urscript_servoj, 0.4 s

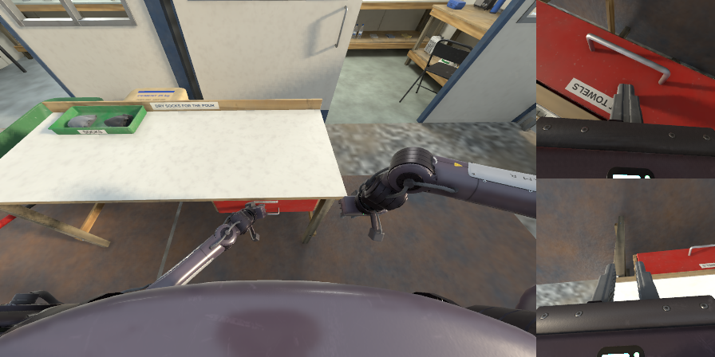R joints 96 72 -114 129 -68 -18 144, 374 -268 951, 17 0 -98, 0 100 0, 26. L joints 2 19 -42 85 2 -30 57, 501 33 756, 65 -31 -69, 0 91 -42, 0. Torso joints 805. Base. Head 0 54. Camera 126 -1 1506, 58 0 -81, 0 -100 0
servoj([1.6820, 1.2518, -1.9965, 2.2548, -1.1914, -0.3160, 2.5160]) # right
rq_move(195) # right
servoj([0.0299, 0.3255, -0.7377, 1.4826, 0.0435, -0.5176, 0.9924]) # left
rq_move(255) # left
set_torso([0.805])
set_base([0.000, 0.000, 0.0000])
set_head([-0.0009, 0.9485])

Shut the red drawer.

servoj([1.6827, 1.2528, -1.9966, 2.2565, -1.1920, -0.3165, 2.5165]) # right
servoj([0.0662, 0.3585, -0.8052, 1.4753, 0.0755, -0.4962, 1.0476]) # left
rq_move(254) # left
